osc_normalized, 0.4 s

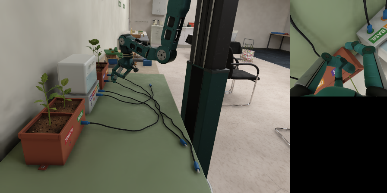R 322 -249 66, 52 0 -86, 86 -2 52, 39, tips 0 29 106, 23 13 152, -24 14 153. Base. Camera 569 896 434, -33 -87 -37, -94 34 5

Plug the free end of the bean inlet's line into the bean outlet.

[-0.089, 0.662, 0.000, 0.043, -0.031, 0.576, 0.47, 0.000, 0.000, 0.000, 0.000, 0.000, 0.000, 0.000, 0.000, 0.000, 0.000, 0.000, 0.000]
